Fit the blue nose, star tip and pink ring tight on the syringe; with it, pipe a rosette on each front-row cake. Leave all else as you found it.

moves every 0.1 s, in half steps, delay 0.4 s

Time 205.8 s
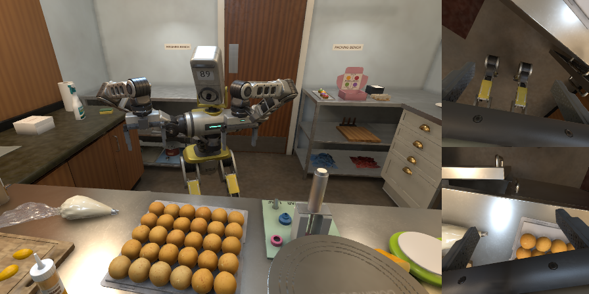C526 R428596442500600500596500529110e379558492 L513600450500600500404500471110e564556499

hold
R500498500 L500496500
R500490500e500490500 L500490500e500490500
R500478500e500478500 L500478500e500478500
R500468500e500466500 L500468500e500466500
R500460500e500460500 L500460500e500460500
R500452500e502456500 L500452500e498456500
R500450500e502456500 L500450500e498456500
R500452500e502456500 L500452500e498458500
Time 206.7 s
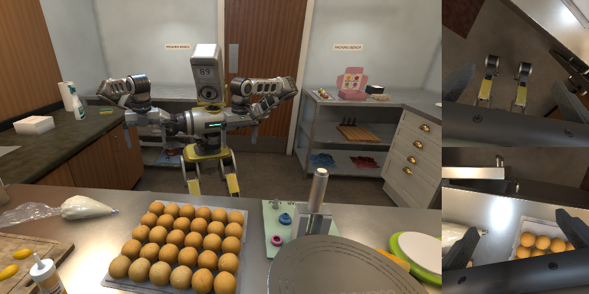C526 R428592442500600500596500529110e379556492 L513596450500600500404500471110e564554499

R500458500e502458500 L500458500e500460500
R500462500e500460500 L500462500e500460500
R500462500e500460500 L500462500e500460500
R500462500e500460500 L500462500e500460500
R500460500e500460500 L500460500e500460500
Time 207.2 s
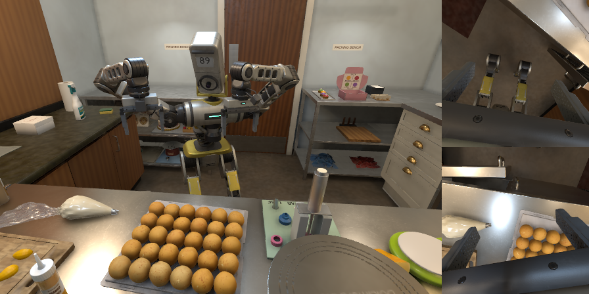C526 R428581442500600500596500529110e379544492 L513584450500600500404500471110e564542499

R500460500e500460500 L500462500e500460500
R500460500e500460500 L500460500e500460500
R500462500e500460500 L500460500e500460500
R500460500e500460500 L500460500e500460500
R500460500e500460500 L500460500e500460500
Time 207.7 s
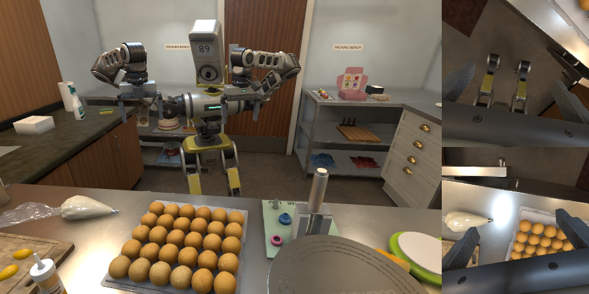C526 R428568442500600500596500529110e379533492 L513572450500600500404500471110e564531499

R500460500e500460500 L500460500e500460500
R500462500e500460500 L500462500e500460500
R500462500e500460500 L500462500e500460500
R500460500e500460500 L500460500e500460500
R500460500e500460500 L500460500e500462500
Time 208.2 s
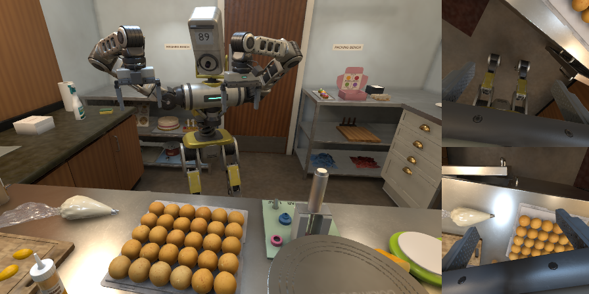C526 R428557442500600500596500529110e379522492 L513561450500600500404500471110e564520499

R500462500e500462500 L500462500e500462500
R500466500e498464498 L500468500e502464498
R500476500e496468499 L500476500e504466497
R500488500e496480499 L500486500e504478499
R500496500
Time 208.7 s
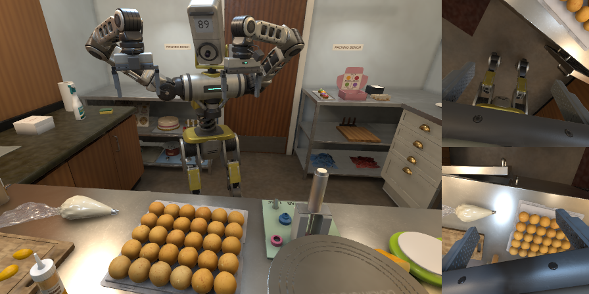C526 R428548442500600500596500529110e379511492 L513552450500600500404500471110e564509499

hold
hold
hold
hold
hold
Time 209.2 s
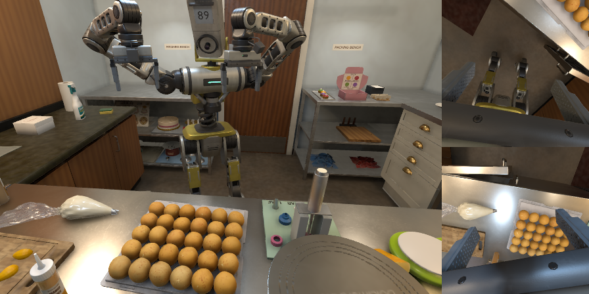C526 R428543442500600500596500529110e379505492 L513546450500600500404500471110e565503499

R498500500499502496500
R498502500501506492500
R498506498502510487500e491506510
R498506498501512484500
R498506498503514479500e483514517
R498508498504516475500e481516519
R499508496503520471500e477522520
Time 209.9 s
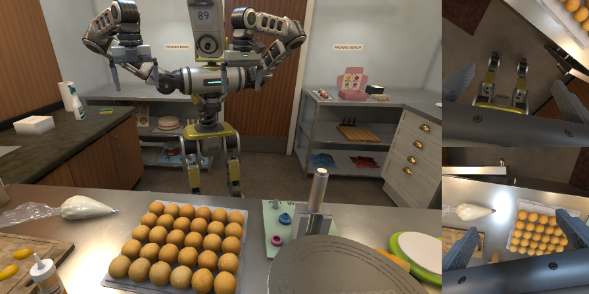C526 R428543442503600500596497527110e378506492 L513546450500600500404500471110e565503499

R503510493504522467500e473530519
R505510491506524462500e473534519
R508508488509526458500e473538519
R512506486510526454500e472544517
R515504483512528451500e474548513
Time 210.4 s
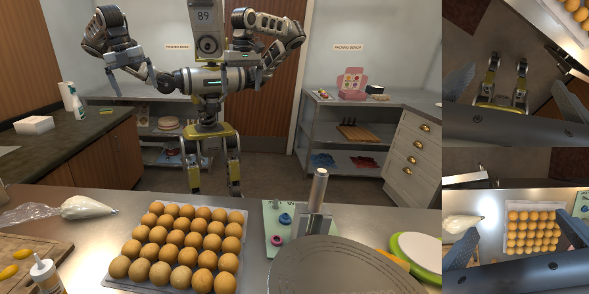C526 R427545441524597501596476512110e373510497 L513546450500600500404500471110e564503499

R519502479514528451500e475552510
R522500476516526449500e478554504
R526496471519526446500
R529494469523526445500
R530494464525524447500e490556490
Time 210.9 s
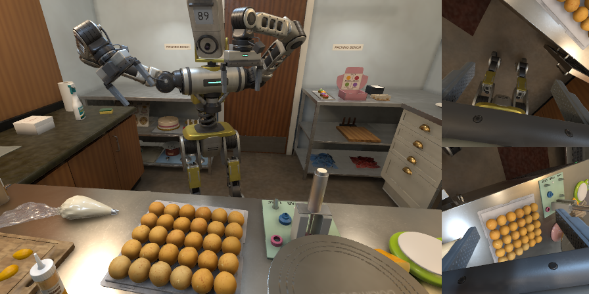C526 R429547438557582499582443490110e365522501 L513546450500600500404500471110e565503499

R534492462528520449500e494560479
R538492461532518450500e499556472
R542496460535516454500e503548469
R548498459535514457500e508542466
R552500459538512461500e512540461
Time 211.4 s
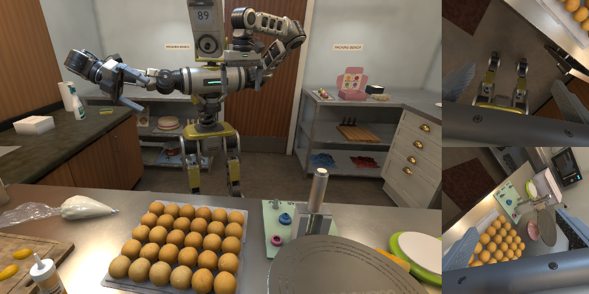C526 R437546430591541491534416457110e361537500 L513546450500600500404500471110e565503499

R554502460539510467500e515532459 Le500498502
R554506462538508471500e517524459
R563506463540506473500e521518454
R563516467539506479500e523510454
R558518472536506486500e522502460
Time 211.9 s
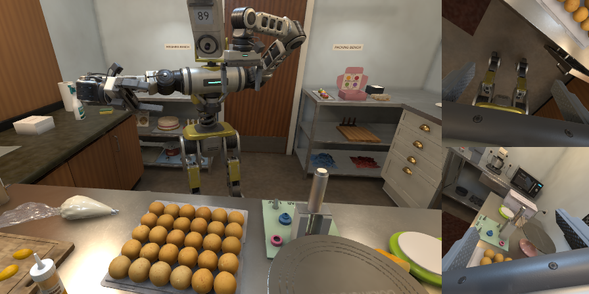C526 R449545418599504484492430429110e362550491 L513546450500600500404500471110e564503499

R557518476535504490500e522498462
R554520481534504494500e522494464
R550524483530504497500e521492468
R544524486526504500500e521490470
R539522489523502502500e518488475
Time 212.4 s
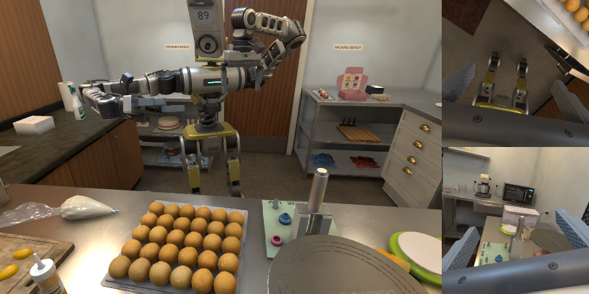C526 R465547409597490477475463411110e368554479 L513546450500600500404500471110e564502499

R533520492519502503500e515488479
R527520493517504503500e511490484
R521516494514504502500e512492486
R515512495511502502500e508492488
R510510496507502503500e507492493 Le500498500
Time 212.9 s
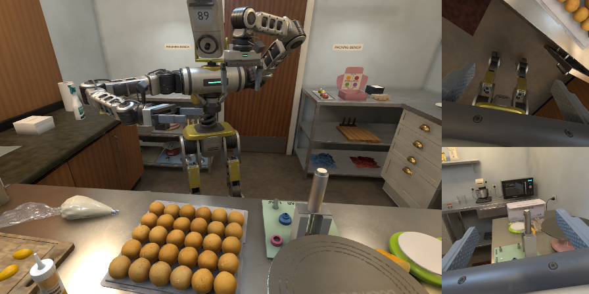C526 R478553405596494472471489405110e374552471 L513546450500600500404500471110e564503499

hold
R502502500
hold
R500500500
hold
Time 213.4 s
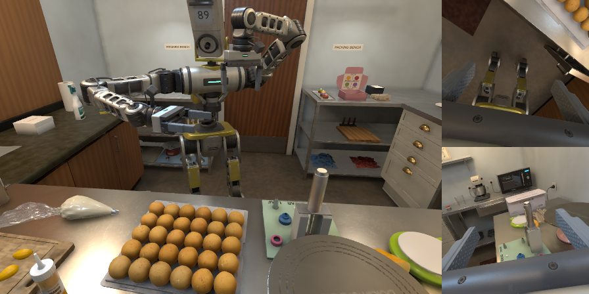C526 R484557403595500469469500405110e377550467 L513546450500600500404500471110e565502499

B501500500
B509500498
B523500495
B538500491
B550499489
B555499488
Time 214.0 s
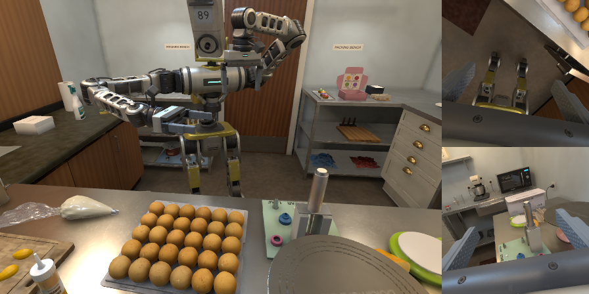C526 R484558403595500469469500405110e377550467 L513546450500600500404500471110e565502499

B553500488
B545500490
B533500493
B517500496
B504500492
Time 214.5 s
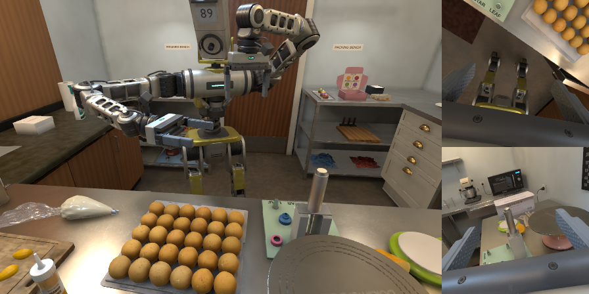C526 R485558380594500465465500406110e380550450 L516546425500600500403500475110e569502476

B498500479
R497498503 L497498503 B498500462
B499500452
B500500453
B501500465
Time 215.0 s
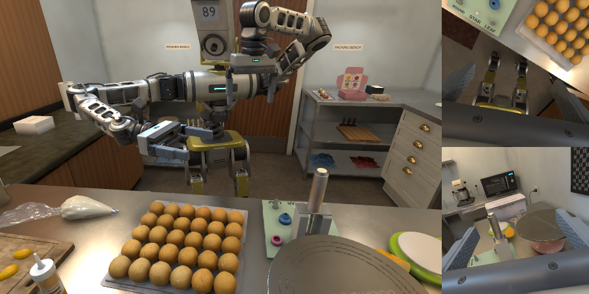C526 R484558368593500462462500407110e382550439 L516546413500600500402500478110e571502459

B501500484
R504500499 L504500499
hold
hold
hold
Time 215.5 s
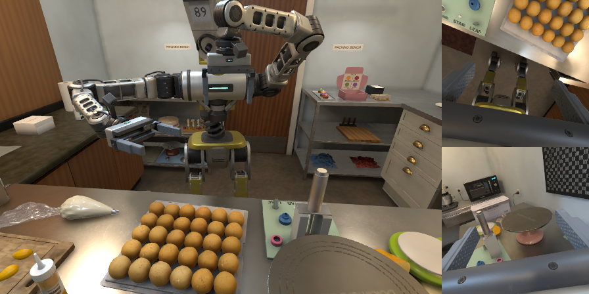C526 R462558372586500449449500414110e372550457 L500546411500600500400500493110e562502448

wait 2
E502500
E519503
E547507
E576511
E591513
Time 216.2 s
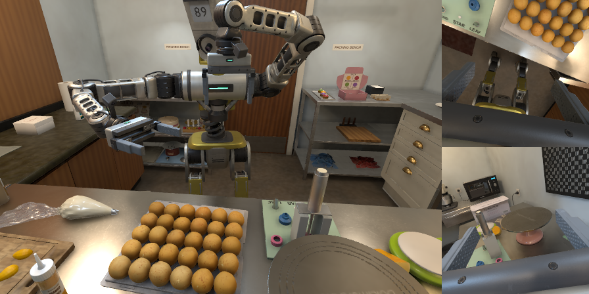C526 R462558371586500449449500414110e372550457 L501546411500600500400500492110e562502448

E584512
E557509
hold
hold
hold
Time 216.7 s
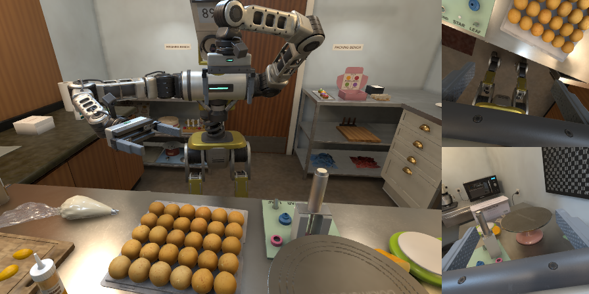C526 R462558372586500449449500414110e372550457 L501546411500600500400500492110e562502448

hold
hold
hold
R540518503500502500460 L534522499500508500460
R578536506500504500460 L568544497500516500460
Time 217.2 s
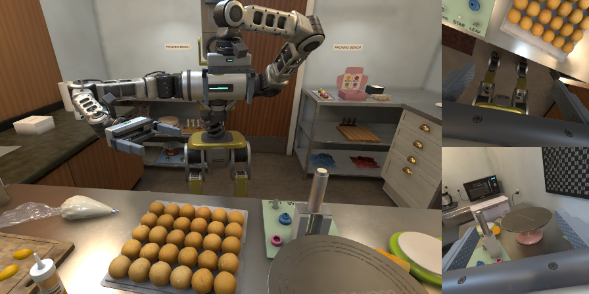C526 R462558372586500449449500414110e372550457 L501546411500600500400500492110e562502448

R598544507500506500466 L585554496500516500460
R594542507500506500500 L582554498500512500484
R588542509500506500500 L576556502e569528517
R590542507 L576556502500504500500e564526523
R592542507500504500500 L578556502
R592542507500506500500 L578556502500502500500
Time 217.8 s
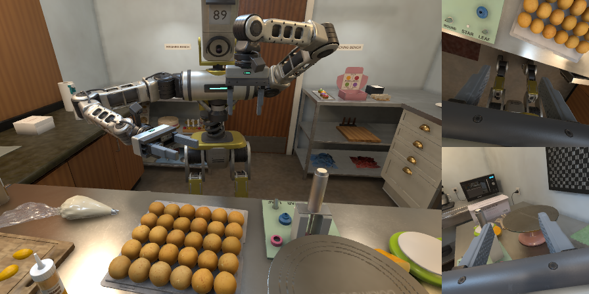C526 R479565373584500446446500416064e377558451 L515555410500600500400500502056e573507448

R592542507500506498500 L578556502500502498500
R592542507500506500500 L578556502500502498500
R590542507500506500500e592572499 L578556502500502500500e550534532
R590540509500506500500e596568507 L578556502500502500500e545534536
R590542509500506500500e597560513 L576556502500502500500e541536535
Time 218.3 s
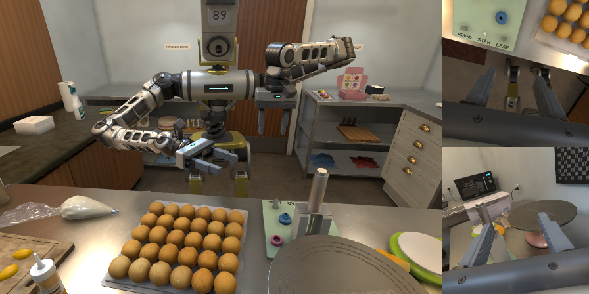C526 R503577375582500442442500418064e394581442 L536571411500600500400500506054e592516454

R588540507500504500500e597548517 L576556502500502500500e539536535
R582538506500504500500e591538521 L574554502500502500500
R574534508500504500500 L570550503
R562528507500504500500 L560546503500502498500
R554524504 L552538500
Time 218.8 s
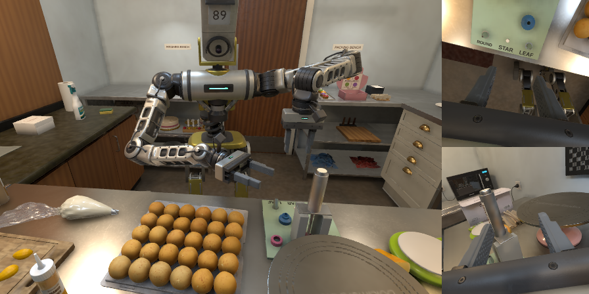C526 R528588376579500438438500421064e419600442 L557586411500600500400500508054e605526463

R544520503500502500500 L542530499
R534516503 L534524501500500500500
R518510503500502500500 L518514501
hold
hold
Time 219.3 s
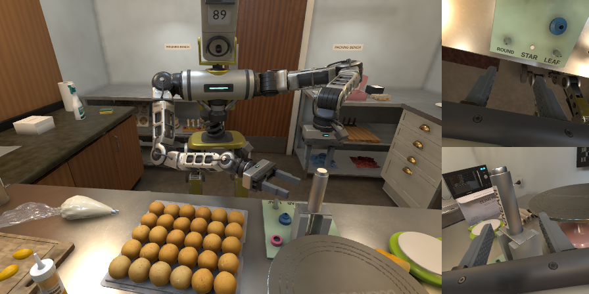C526 R546596378577500436436500423064e441608448 L574599412500600500400500509054e613534471

hold
R519500481
R539500463
R545500459
R539500467
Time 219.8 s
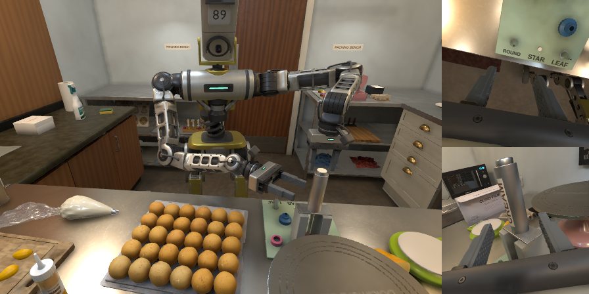C526 R549598378576500435435500424064e446609450 L577601412500600500400500509054e614536473

R530500476
R521500482
R515500487
R509500493
hold
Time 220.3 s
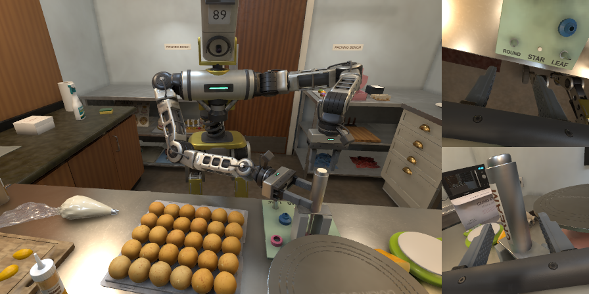C526 R559598370576500435435500424064e457603447 L577601412500600500400500509054e614536473

hold
R500500500500500500460
R500500500500500500460
R500500500500500500460
R502500500500500500467
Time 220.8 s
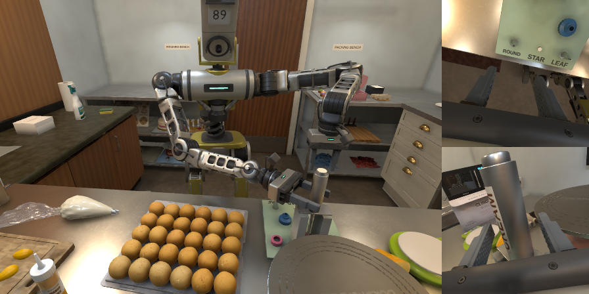C526 R562598367576500435435500424064e462600446 L577601412500600500400500509054e614536473

R502498502
R501486508
R501472518
R501458536
R502452554e482514505
R493456572500494500500e465520505
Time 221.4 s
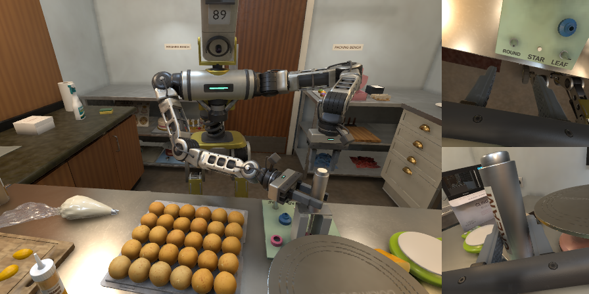C526 R562598367576500435435500424033e462600446 L577601412500600500400500509054e614536473

R476468580500488498500
R448494576500478498500
R427516569500470500500 L494504498
R415528564500464500500 L469526482
R415528564500464500500 L443550464
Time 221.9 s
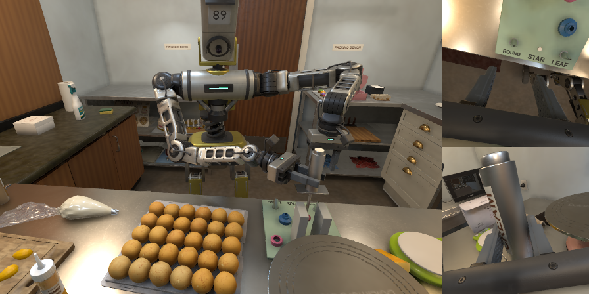C526 R562589377576500435435500424033e456603446 L577601412500600500400500509054e614536473

R421526562500464500500 L431562457e456502424
R429520561500462500500 L431560459e451508426
R440516558500460500500 L437556463e451512434
R448512552500460500500 L442550466
R460506545500462500500 L450544470
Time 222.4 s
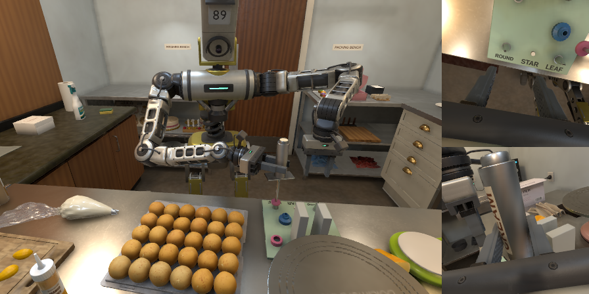C526 R543591399591500458458500409033e425602442 L571607408500600500400500509054e611537466

R471502542500462500500 L456536475
R477500540500462500500 L465530479
R479500535500466500500 L473522484
R487500519500478500500 L485512491
hold
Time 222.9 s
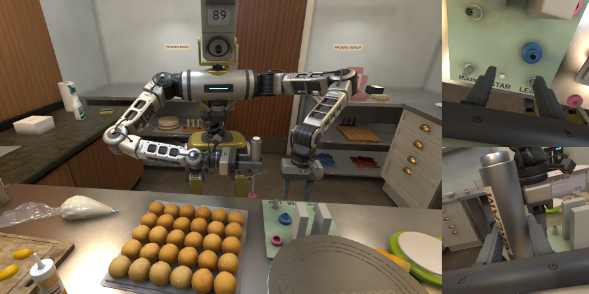C526 R528595413599500489489500401033e404584437 L555620399500600500400500509054e598540449

R500498502
hold
hold
hold
L502522500
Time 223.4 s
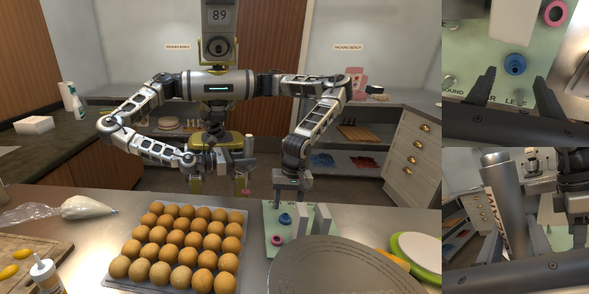C526 R523595421599500516516500401033e403575433 L548626394500600500400500509054e592543444

L502544498
L500550498
L500542500
L500534500
L500526500
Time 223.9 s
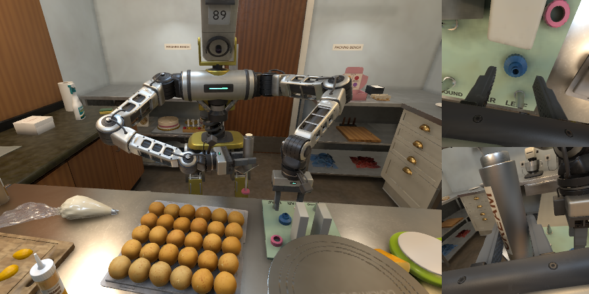C526 R523595421599500516516500401033e403575433 L548628394500600500400500509054e592544444

L500516500
L500508500
hold
hold
L500500500500500500460
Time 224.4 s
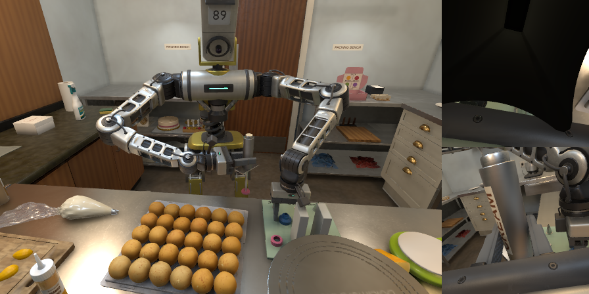C526 R523595421599500516516500401033e403575433 L548639394500600500400500509054e590550442

L500500500500500500460
L500500500500500500461
hold
hold
hold
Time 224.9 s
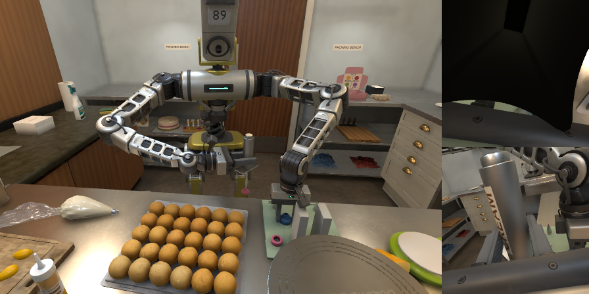C526 R523595421599500516516500401033e403575433 L548640394500600500400500509039e590551442

L500482500
L500462502
L498440504500496500500
L497424510500490500500e513454513
L493408517500478500500
R500500500 L490400525502468500500
L488398529502464500500
L486398531500464500500
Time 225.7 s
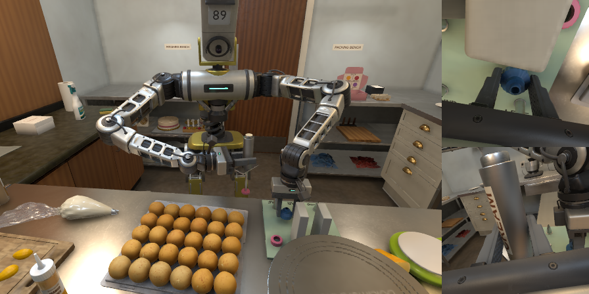C526 R523595421599500516516500401033e403575433 L548632395500600500400500508039e592547443

L482400531500464500500e504446522
L476402530502464500500
L470406532502462500500
L464410531500462500500
L455412533500464500500
